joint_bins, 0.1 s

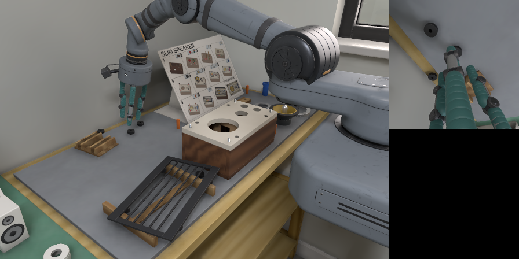R joints -5 11 67 53 -8 57 50, 772 -26 77, 20 7 -98, -95 -24 -21, 44. Torso joints 856. Base. Camera 20 584 524, 55 -70 -47, -79 -62 0

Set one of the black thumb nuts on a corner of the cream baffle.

128 127 131 125 128 127 128 87 128 128 128 128
